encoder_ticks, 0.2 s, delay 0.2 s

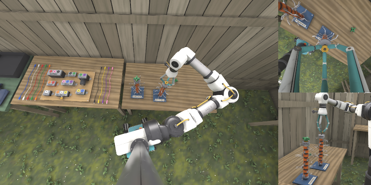R joints 91 82 -75 116 -84 103 -40, 376 -358 350, 0 0 -100, -26 -96 0, 24, tips 0 -18 198, 16 10 199, -16 9 198. Torso joints 385. Base. Camera 47 -26 1164, 35 -9 -93, -27 -96 -1
3082,2981,1192,3372,1096,3219,1596,24,0,-18,198,16,10,199,-16,9,198,385,0,0,2048

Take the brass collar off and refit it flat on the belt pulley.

3057,2988,1180,3380,1077,3187,1593,9,0,-10,196,4,4,195,-4,3,194,385,0,0,2048
